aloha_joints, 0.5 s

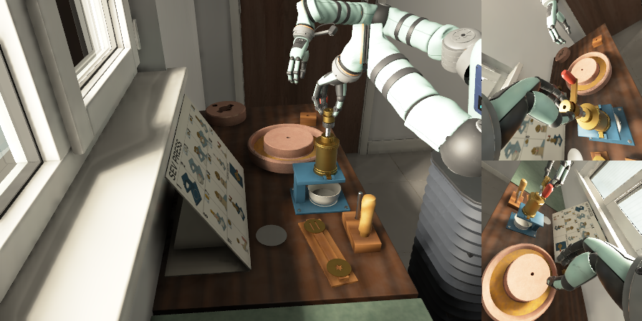R joints 83 84 -55 93 138 -80 -5, 553 -291 251, 0 0 -100, 57 82 0, 35, tips 13 16 105, 17 63 106, 3 63 105. L joints 95 45 -51 98 111 -90 43, 526 1 268, 0 1 -100, -55 83 1, 19, tips 14 -23 104, 18 -56 105, 3 -54 105. Torso joints 181. Base. Camera 745 856 661, 0 -86 -52, -100 3 -5
[1.664, 0.786, -0.889, 1.708, 1.930, -1.576, 0.759, 0.24, 0.014, -0.023, 0.104, 0.018, -0.056, 0.105, 0.003, -0.054, 0.105, 1.455, 1.474, -0.957, 1.617, 2.409, -1.388, -0.080, 0.43, 0.013, 0.016, 0.105, 0.017, 0.063, 0.106, 0.003, 0.063, 0.105, 0.181, 0.000, 0.000, 0.000]

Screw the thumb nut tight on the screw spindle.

[1.690, 0.552, -0.787, 1.161, 2.636, -2.072, -0.289, 0.06, 0.012, -0.030, 0.102, 0.018, -0.051, 0.104, 0.003, -0.051, 0.104, 1.456, 1.473, -0.958, 1.617, 2.408, -1.389, -0.080, 0.43, 0.013, 0.015, 0.104, 0.017, 0.064, 0.105, 0.004, 0.063, 0.105, 0.181, 0.000, 0.000, 0.000]
